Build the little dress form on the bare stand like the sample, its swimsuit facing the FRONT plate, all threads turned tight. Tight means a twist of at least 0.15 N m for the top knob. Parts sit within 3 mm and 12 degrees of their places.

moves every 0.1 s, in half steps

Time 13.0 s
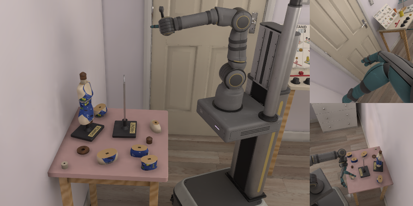C529 R510611635443529577582527551080t513490603i518589604m503590605e592587595

R499500501
Rm500499500
Ri498500500m500484499
Ri496500500m500463488
Ri496500500m501452468
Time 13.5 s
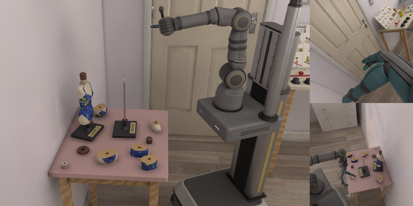C529 R510611635443529577582527551079t513490603i516589604m503573604e592587595

Ri497500500m502463463
Rm502482472
Rm501495487
Rm500498494
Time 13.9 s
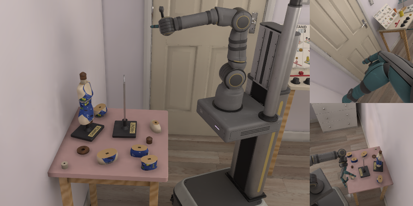C529 R510611635443529577582527551060t513490603i513589604m505536566e592587595

Rm500500496
Rm500500497 B501502495
B505508483
B511516467
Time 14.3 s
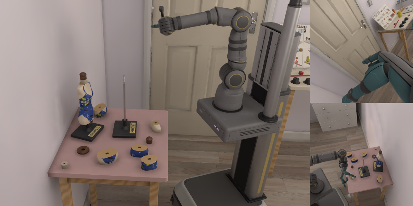C529 R511611637445529579583528548060t513489603i513589604m505536563e592587594

R497500494 B516524451
B520529439
B522532431
B524533428
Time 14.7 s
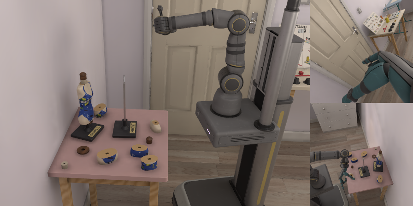C529 R515611639460529587590528532060t513489603i513589604m505536563e587587584

B523532430
B521529438
B516524449
B511518463
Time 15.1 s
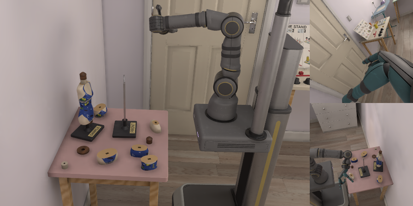C529 R518611640474528592594527518060t513489603i513589604m505536563e580587574

B506509480
hold
hold
hold
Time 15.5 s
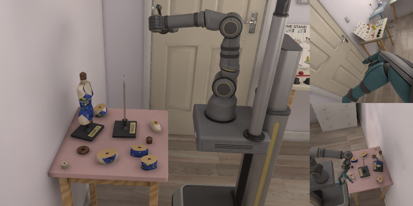C529 R519611641477529593595528515060t513489603i513589604m505536563e579587572

hold
hold
hold
R497504472497490497500t500502501i500498501
R495510441494480494500t500507502i500494502m500500499
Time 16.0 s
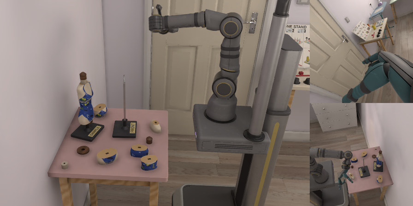C529 R519611640477529593595527516060t513490603i513589604m505536563e579587572

R488522405493466493500t500502501i500498501
R481532387493458490500
R471544380493452490500
R467550378493452490500
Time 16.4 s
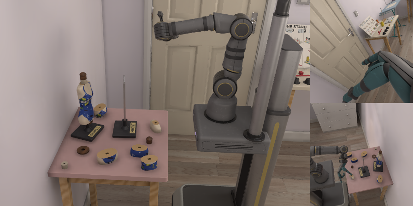C529 R516616623459533585591524535056t513492604i513585605m505536562e588588570

R464554381493452490500
R460558382496450490500
R457560385496450490500
R456562387496450490500
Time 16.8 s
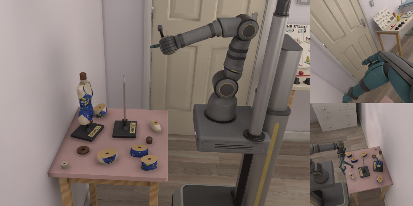C529 R509626603439538570579520558056t513492604i513586605m505536562e591588569

R454564391496450487500
R453564392496450487500
R450566395496450487500
R446566396496450487500
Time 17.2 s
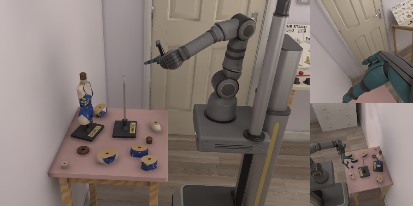C529 R501636584425544550561516578056t513492604i513586605m505536562e588588569

R441568401497450486500
R437570405499450484500
R434572410499452484500
R429574413500450486500
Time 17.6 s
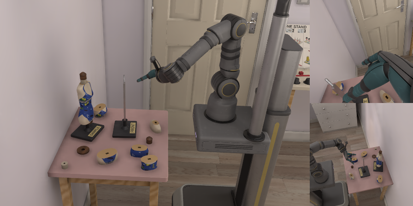C529 R492646569419550530541513590056t513492604i513586605m505536562e578587568

R423576419502450484500
R416578423502450484500
R409580427504450484500
R404582434504452484500
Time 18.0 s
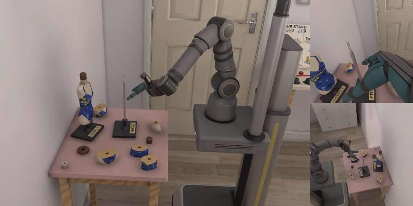C529 R478661553418558505513509599056t513492604i513586605m505536562e564590565

R400584441504452487500
R397588447506452489500
R396590454507452490500
R396594460507452490500
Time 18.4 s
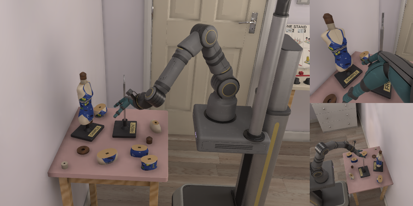C529 R462675542424564487487506599056t513492604i513586605m505536562e549597562

R396596465509450492500
R398600471507450493500
R401602477509450494500
R405604481507452496500
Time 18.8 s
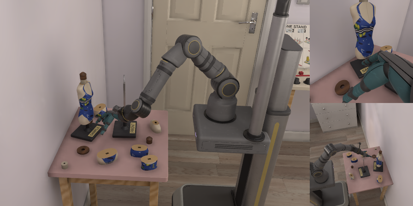C529 R448690536432568472464503593056t513492604i513586605m505536562e535608560

R415594488507456496500
R431580492506464497500
R453550498503476500500
R475526503
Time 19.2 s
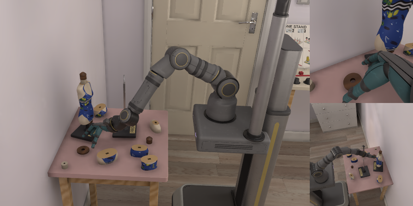C529 R434706533443571459442501581056t513492604i513586605m505536562e526620560

R490506504
hold
hold
R500498503500500500500
hold
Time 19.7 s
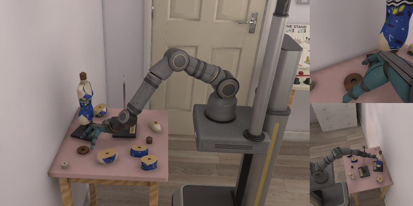C529 R433707533443571458440500580056t513492604i513586605m505536562e525621561

R499500501t500504500i499495500
R497504500i499495500
R494508500t500504501i500496500
R494510500i500500499
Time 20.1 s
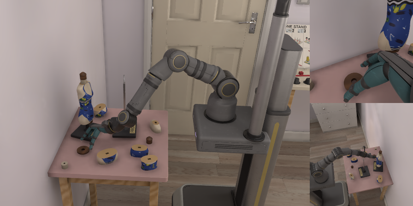C529 R432708533443571458440500580049t513496604i513578607m505536562e525622561

R494512500t500502500i500503498
R496512499t500502499
R496512499t500501499i500508498
R494512500t500503500
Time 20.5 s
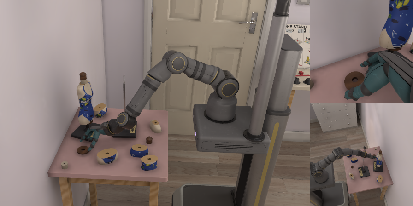C529 R432710532443571458440500580047t513498604i513580607m505536562e524624560

R494512500t500509501i500496500
R494512500t500502500i500502499
R496512499i500500499
R494510500i500505498
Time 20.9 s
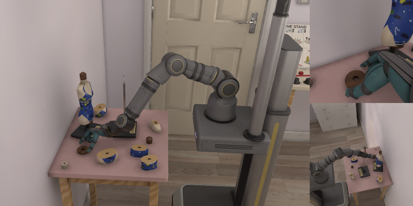C529 R431712532443571458440500580042t513501605i513577607m505536562e523626560

R494512500i500503498
R494512500i500503498
R494512497i500503498
R494510497t500506501i500502500
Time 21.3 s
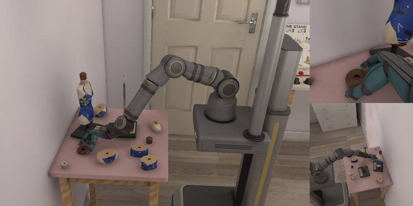C529 R430714532443571458440500580043t513501604i513577607m505536562e522628559

R496512499t501521500i501487501m500500498
R497512500t500499500i500504498m500500501
R499512501i500505498m500500501
R500512500t499500499i499505499m500500501
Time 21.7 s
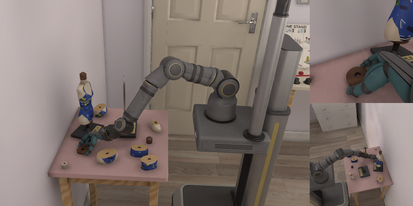C529 R429716531443571458440500580040t514504605i513578606m505536562e521630559

R501510501t500508500i500495501m500500497
R501498501i500492502
Ri500491501
Rm500500497
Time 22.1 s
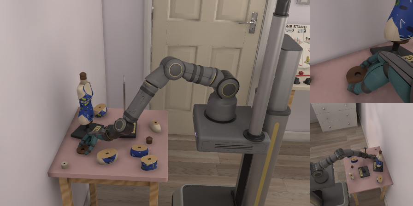C529 R429716531443571458440500580031t514511605i513574607m505536559e521630559

Rt500508499
Rm500500497
Rt500509499i500495500m500500497
R500494503t500502499i500498499
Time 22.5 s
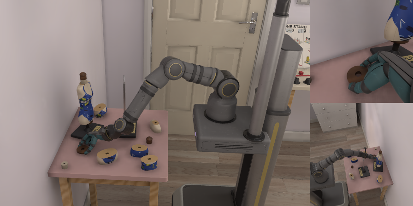C529 R429716531443571458440500580029t514514605i513575607m505536556e521630559

R507476507t500505499i500494499m500500498
R515450516500502500500t500506499i500493500m500501498
R525416523500504500500t500510499i500490500
R532394530500506500500
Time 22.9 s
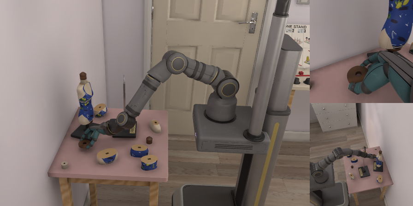C529 R432708534443571458441500581030t513513604i513574606m505537554e524624560

R539378534500508500500m500501499
R542374537500508500500
R545370540500512500500
R549370541500514500500
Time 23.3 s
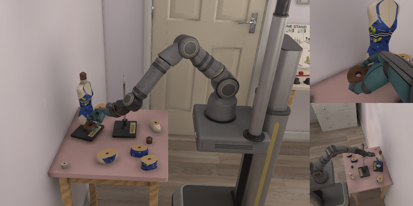C529 R439687540440570461446500584030t513513605i513574606m505538553e534608564

R551372543500518500500
R552374544501520499500
R551376548501522499500
R552376550501522499500
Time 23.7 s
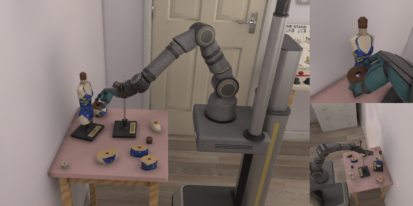C529 R447667547436571469455500589030t513513605i513574606m505538553e549596567

R555378553500522500500
R558382558499520499500
R562388563499518499500
R566396570500516500500
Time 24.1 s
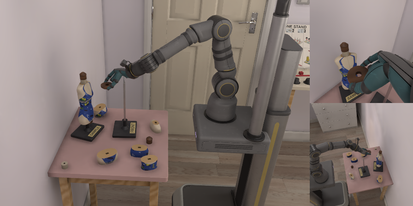C529 R456648557434571475465500594030t513513605i513574606m505538553e565589569

R573416574500518500500
R577442578500520500500
R570476571501520499500
R558500558501520499500
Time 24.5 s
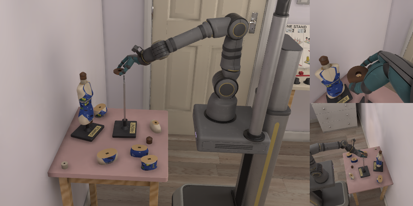C529 R468639569431570483475500597030t513513605i513574606m505538553e581587569

R535510536
hold
hold
hold
hold
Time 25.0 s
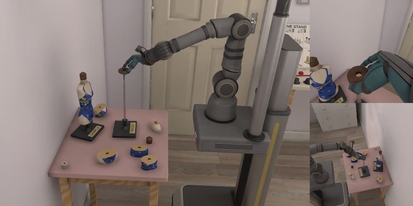C529 R472640573431571486480499598030t513514605i513574606m505538553e585587569

Rt501510499
hold
R497500503
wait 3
R499506499497500500500
R497516497
R496526496496500499500
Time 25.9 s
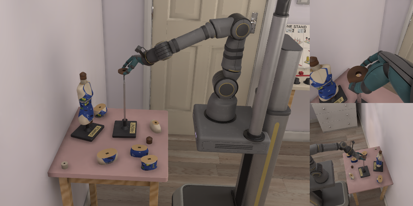C529 R471641572431571486480500598030t513514605i513574606m505538553e585587569

R497534497497500500500
R497538500
R499540501
R499542501
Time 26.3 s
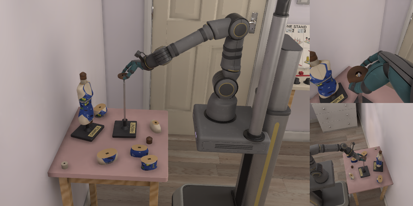C529 R471647572431570485480501598030t513514605i513574606m505538553e582587569

R500542500
R500542500
R500548500
R499566501
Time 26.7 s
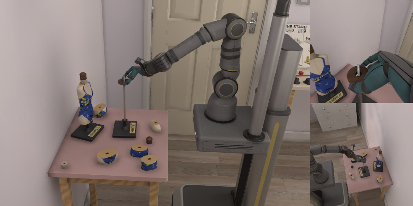C529 R471654572431570485480501598030t513514605i513574606m505538553e579587569

R499590501
R499612501
R500626503
R500632503
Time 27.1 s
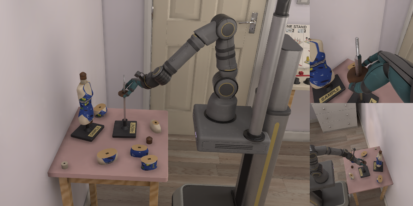C529 R471670572431570485480501598030t513513605i513574606m505538553e568589570

R501630501
R500620500
R500608500
R500588500
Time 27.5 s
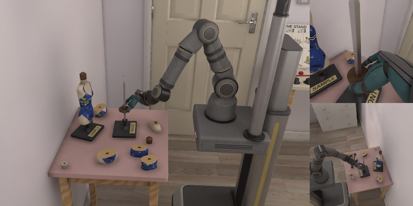C529 R471690572431570485480501598030t513513605i513574606m505538553e551594570

R500570500
R500550500
R500534503
hold
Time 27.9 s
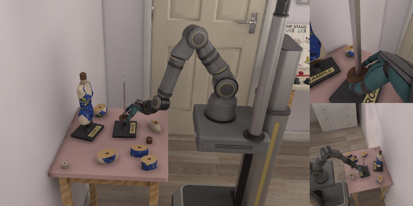C529 R471700572431570485480501598030t513514605i513574606m505538553e543600570

hold
hold
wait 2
Rt501507499i500493500
R499500501500498500500t500503500i500498500
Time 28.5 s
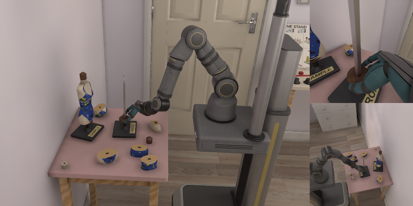C529 R471701572431570485480502598030t513513605i513574606m505538553e542600570

Rt500499500i500501500
Rt500499500i500501500
R500500500500498500500t500498500i500502500
R503498500t500498500i500502500
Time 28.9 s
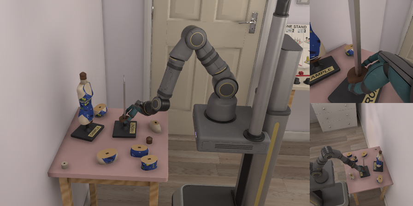C529 R471701572431570484479501598033t513512605i513576606m505538553e542600570

R514484500500502500500t500492500i500506500m500500501
R531468495500508503500t499483500i500511499m500499504
R553458474500506506500t499480498i500510498m500500505
R567460445500502508500t500485498m500500505
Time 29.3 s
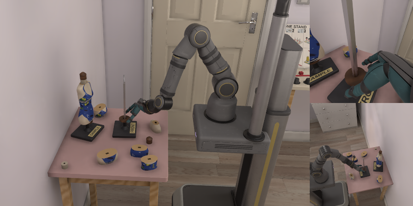C529 R475697571429569486481501598052t513497605i513586605m505537556e546597569

R556468414499490507500m500500505
R531476391499480507500m500499504
R494480383500468506500t500499500m500499503
R464484381500462506500e486508489
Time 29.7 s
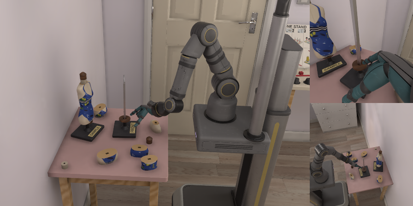C529 R482693555428566479473501596060t513489603i512588604m505537561e551595565

R441486386497456506500m500500501
R429492391497454506500i500501500
R423508396497454506500
R424526403497456506500
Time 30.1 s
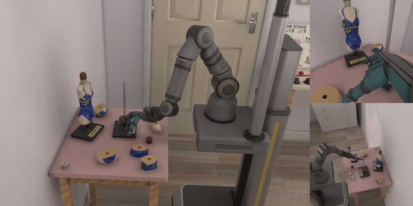C529 R472691536433564462450500587061t513489603i512589604m505537562e546598564

R436542420497462506500
R451548439496470504500
R471536464497482503500
R485520484
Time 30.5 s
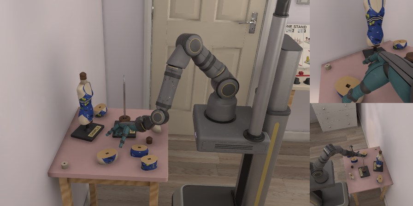C529 R463698524440562449435500576061t513489603i512589604m505537562e537606562

hold
hold
hold
Ri501500500m500500501
Ri503500500m499501510
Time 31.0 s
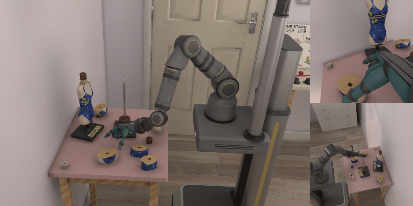C529 R462699523441562448434500575061t513489603i513589604m505537562e536607562

R500500500i505500500m499508527
Ri506501500m499532540
Rm501550532
Ri503500500m501540517
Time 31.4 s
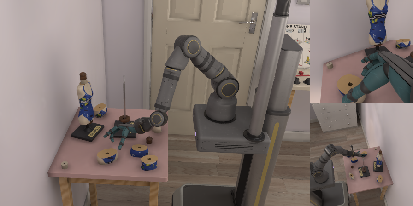C529 R462699523441562448434500575074t513489603i519590604m504562602e536607562

Rm501525502
Rm501511500
Rm500507500
R496510499t500505501i500493501m500496500
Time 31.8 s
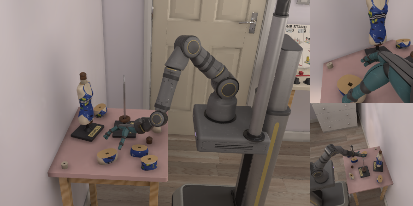C529 R462699523441562448434500575080t513489603i520589604m505588605e536607562

R490528493m500495500
R483546486t500505501
R479558481t500505501i500497501
R478560483t500502500i500500501m500498500
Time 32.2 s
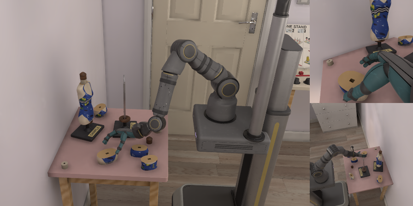C529 R460705521441562448434500575075t513495604i520582605m505583605e531612560

R479558484
R485544487m500499500
hold
R496510499
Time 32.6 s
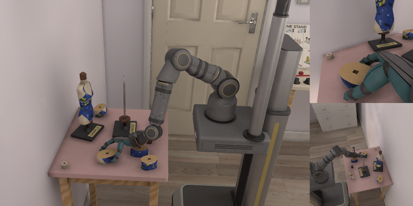C529 R457713518441562448434500575073t513496604i520582606m505582605e527620557

hold
hold
hold
R500498503500498500500t500504500i500499499m500497500
Rt500506500i500497499m500495500
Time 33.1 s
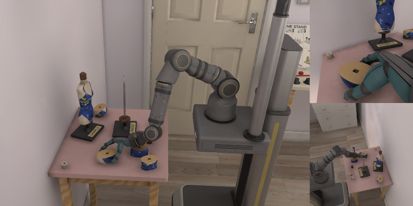C529 R457714518441562448434500575070t513498604i520581606m505581605e526620557

Rm500495500
R499500501500498500500t499506500i500495500m500495500
Rt499506500i500494500m500495500
R499500501500498500500t500506500i500494500m500495500
